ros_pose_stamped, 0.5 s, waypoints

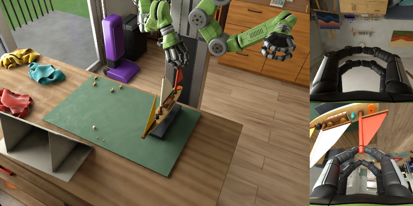R 351 128 286, 20 56 -81, -96 26 -6, 8, tips 19 -12 147, 18 12 147, -18 6 145, -18 -5 145. L 341 482 440, 100 1 -8, -1 100 -1, 0, tips 18 8 130, 18 -5 130, -18 -6 130, -18 6 130. Base. Camera 1239 441 935, -65 -32 -69, -46 89 1
right_pose: {position: {x: 0.3509, y: 0.1284, z: 0.2856}, orientation: {x: -0.586, y: 0.748, z: 0.165, w: 0.265}}
right_gripper: {position: 0.0081}
right_thumb: {thumb_x: 0.0188, thumb_y: -0.0118, thumb_z: 0.1466}
right_index: {index_x: 0.0184, index_y: 0.0123, index_z: 0.1471}
right_middle: {middle_x: -0.0184, middle_y: 0.0057, middle_z: 0.1452}
right_ring: {ring_x: -0.0184, ring_y: -0.0052, ring_z: 0.1453}
left_pose: {position: {x: 0.3413, y: 0.4821, z: 0.4396}, orientation: {x: -0.005, y: 0.735, z: 0.001, w: 0.678}}
left_gripper: {position: 0.0000}
left_thumb: {thumb_x: 0.0182, thumb_y: 0.0084, thumb_z: 0.1300}
left_index: {index_x: 0.0184, index_y: -0.0045, index_z: 0.1303}
left_middle: {middle_x: -0.0184, middle_y: -0.0065, middle_z: 0.1301}
left_ring: {ring_x: -0.0184, ring_y: 0.0064, ring_z: 0.1301}
base: {forward: 0.0000, left: 0.0000, turn_left: 0.000}

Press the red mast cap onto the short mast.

right_pose: {position: {x: 0.3507, y: 0.1289, z: 0.2886}, orientation: {x: -0.584, y: 0.749, z: 0.171, w: 0.262}}
right_gripper: {position: 0.0000}
right_thumb: {thumb_x: 0.0187, thumb_y: 0.0012, thumb_z: 0.1409}
right_index: {index_x: 0.0184, index_y: -0.0071, index_z: 0.1383}
right_middle: {middle_x: -0.0184, middle_y: -0.0075, middle_z: 0.1387}
right_ring: {ring_x: -0.0184, ring_y: 0.0085, ring_z: 0.1388}
left_pose: {position: {x: 0.3417, y: 0.4817, z: 0.4397}, orientation: {x: -0.005, y: 0.736, z: -0.002, w: 0.677}}
left_gripper: {position: 0.0001}
left_thumb: {thumb_x: 0.0189, thumb_y: 0.0068, thumb_z: 0.1298}
left_index: {index_x: 0.0184, index_y: -0.0027, index_z: 0.1289}
left_middle: {middle_x: -0.0184, middle_y: -0.0041, middle_z: 0.1286}
left_ring: {ring_x: -0.0184, ring_y: 0.0054, ring_z: 0.1291}
base: {forward: 0.0000, left: 0.0002, turn_left: 0.000}
